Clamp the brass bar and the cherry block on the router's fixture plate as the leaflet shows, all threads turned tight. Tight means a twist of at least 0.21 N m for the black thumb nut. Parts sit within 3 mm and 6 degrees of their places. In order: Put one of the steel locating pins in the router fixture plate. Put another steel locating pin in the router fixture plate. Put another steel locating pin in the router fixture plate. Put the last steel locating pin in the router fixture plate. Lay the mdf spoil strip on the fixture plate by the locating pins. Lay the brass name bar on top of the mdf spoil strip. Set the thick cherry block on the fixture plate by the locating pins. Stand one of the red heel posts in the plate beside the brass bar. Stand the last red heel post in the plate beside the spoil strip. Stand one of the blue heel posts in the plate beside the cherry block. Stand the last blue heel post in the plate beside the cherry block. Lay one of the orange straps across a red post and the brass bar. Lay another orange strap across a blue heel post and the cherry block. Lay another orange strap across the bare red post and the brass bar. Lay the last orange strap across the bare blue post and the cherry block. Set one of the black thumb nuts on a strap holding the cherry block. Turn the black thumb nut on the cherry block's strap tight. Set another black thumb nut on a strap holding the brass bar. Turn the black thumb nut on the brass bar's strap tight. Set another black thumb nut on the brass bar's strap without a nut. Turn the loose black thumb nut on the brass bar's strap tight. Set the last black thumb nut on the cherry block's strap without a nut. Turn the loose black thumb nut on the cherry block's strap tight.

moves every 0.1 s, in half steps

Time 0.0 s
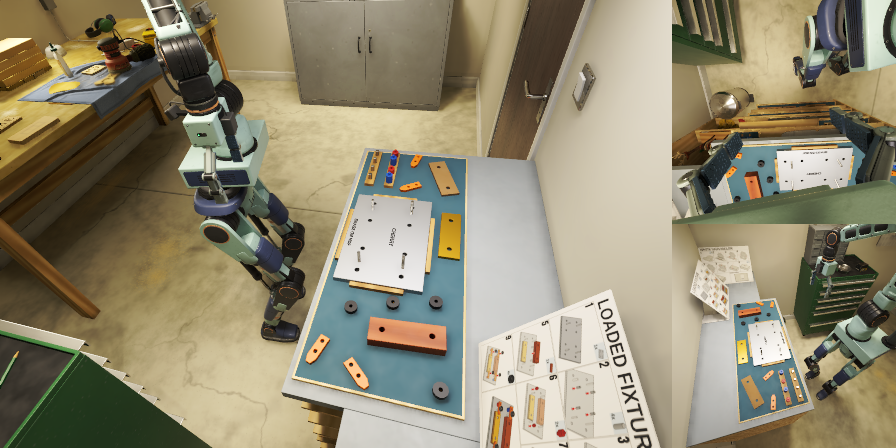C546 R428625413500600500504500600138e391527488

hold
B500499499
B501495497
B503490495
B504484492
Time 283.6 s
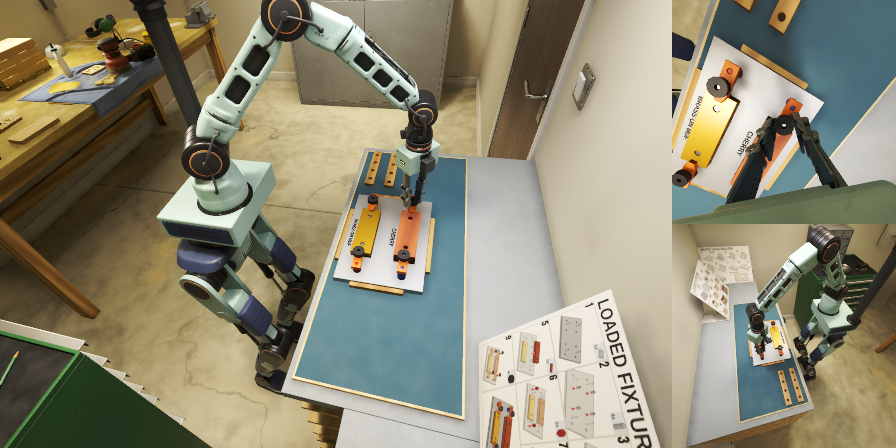C546 R541672440501600502588499548029e472549443

R501502496498552502500
R501502496498548502500
R501500496498536500500
R501500496498526500500
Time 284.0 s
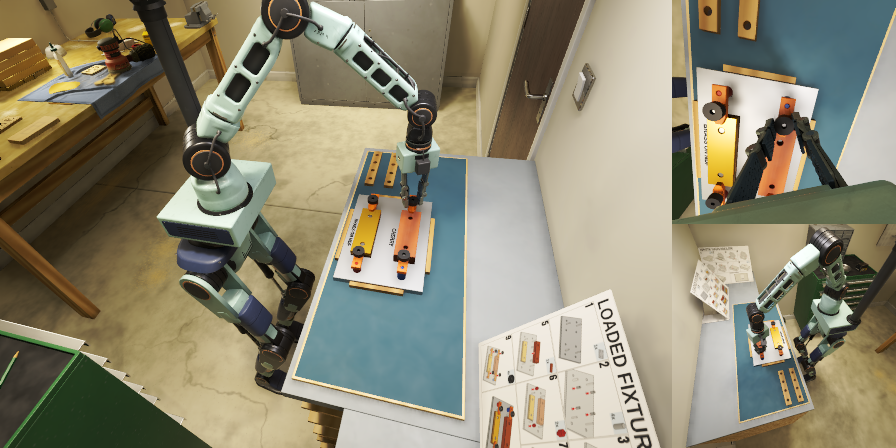C546 R541672440501600502599499517029e472549446

R500500500500492500500
hold
hold
hold
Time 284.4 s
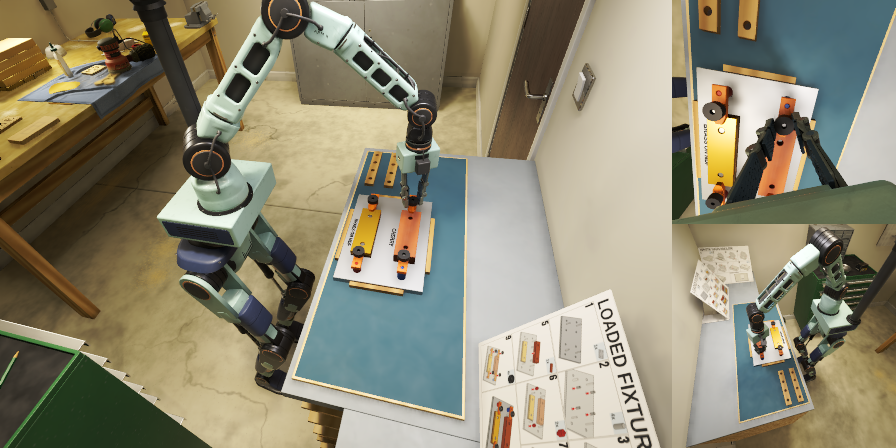C546 R541672440501600502598499519029e472549446

hold
R500500500500510500500
R500500500500520500500
R500500500500516500500
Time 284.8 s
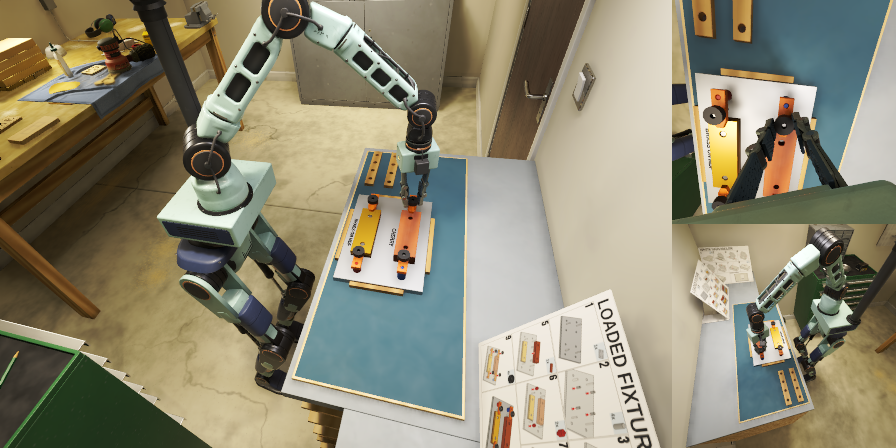C546 R541672441501600502599499512029e472549446

R500500500500508500500
hold
hold
R500500500500502500513
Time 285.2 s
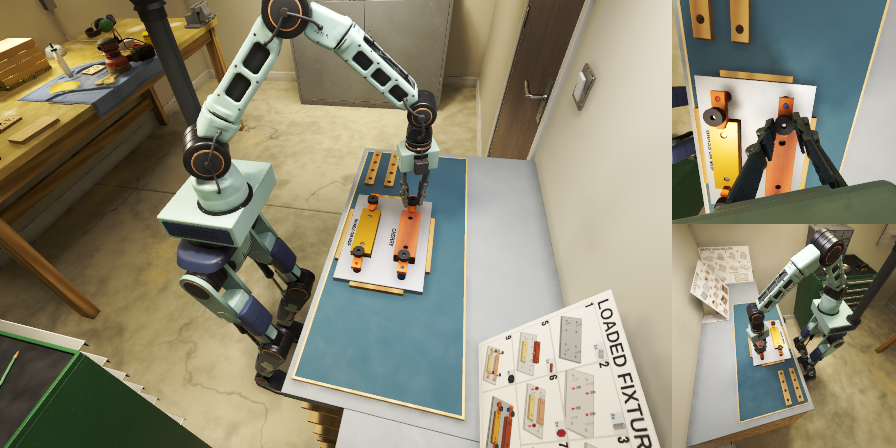C546 R541672441501600502599499510029e472549447

hold
hold
hold
hold
hold
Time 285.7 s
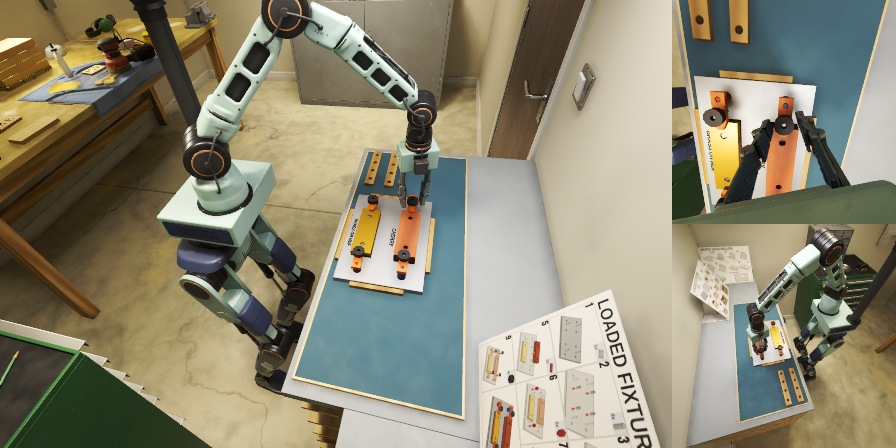C546 R541672440501600502600499510043e472549447

R500480500
R500458500500500500540
R494434499500500500540
R481422497498500500540
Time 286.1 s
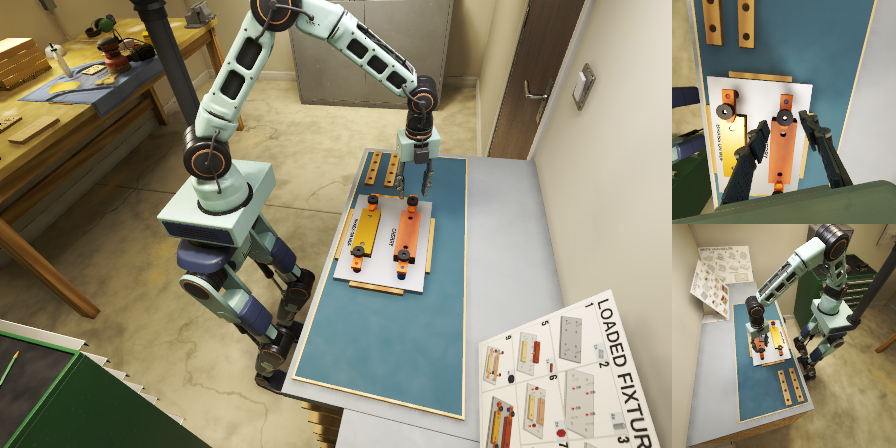C546 R540662440501600502600499510060e468546446

R462418494498500500536
R448422493498500500500
R446438491498500502500
R454460494498500502500
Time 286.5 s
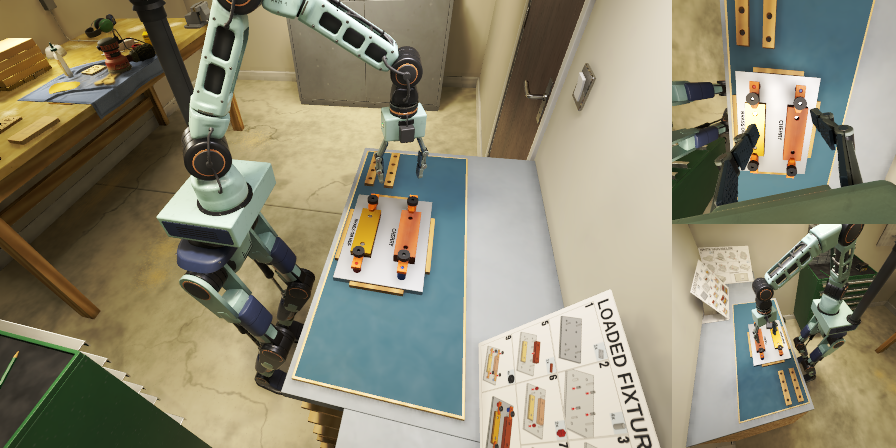C546 R529647439501600501600499510090e454536444

R475482496
hold
hold
R502500500
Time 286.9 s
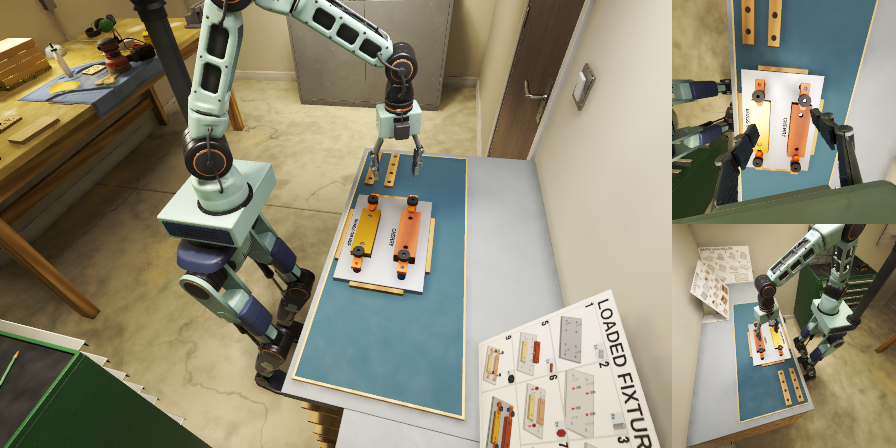C546 R527645439501600500600499510090e450534443

hold
hold
hold
hold
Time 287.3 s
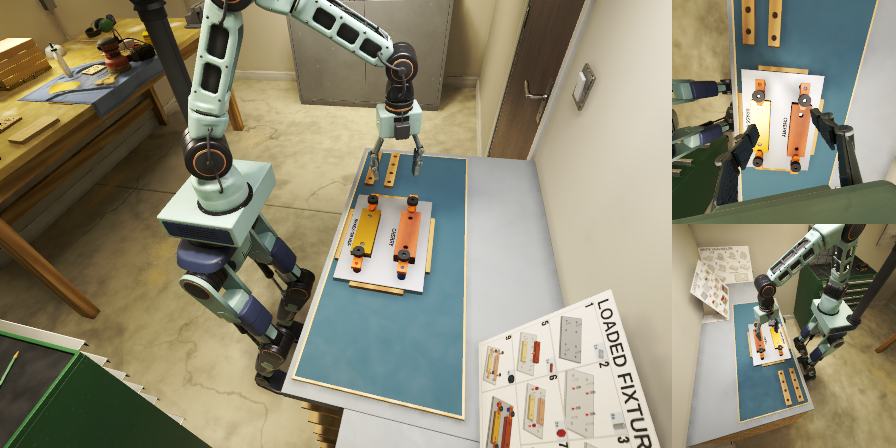C546 R527645438501600500600499510090e450534443

hold
hold
hold
hold
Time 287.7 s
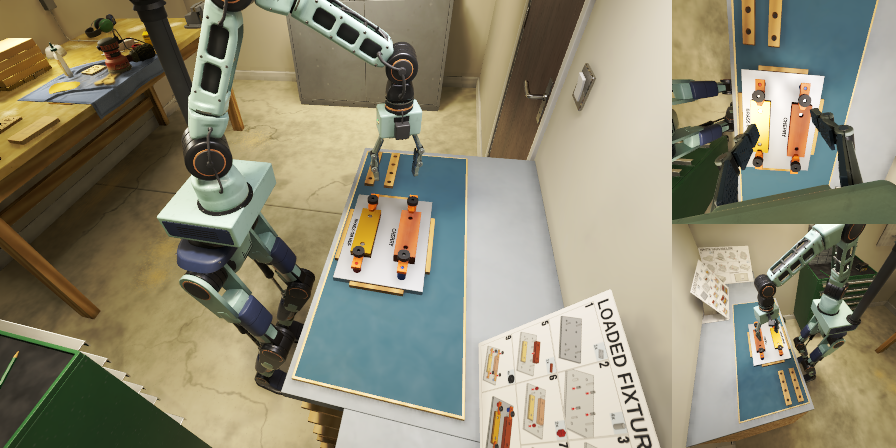C546 R527645439501600500600499510090e450534443

done
